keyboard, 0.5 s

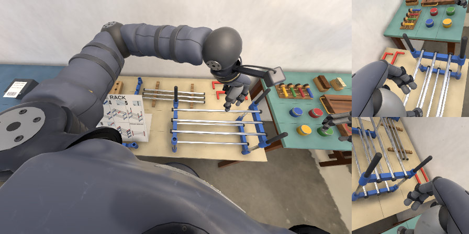R 540 408 148, 0 100 0, -65 0 76, 36, tips 15 21 124, 24 72 126, 6 72 125, -10 40 66, -21 39 60. L 187 358 228, 5 96 -28, -76 -14 -63, 31, tips 15 -24 124, 24 -70 125, 6 -70 125, -10 -40 66, -21 -39 59. Base. Head 25 63. Camera 752, 0 89 45, 100 0 0

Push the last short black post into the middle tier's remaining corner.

R> x1 L> a130 w50 k7 q25 j6
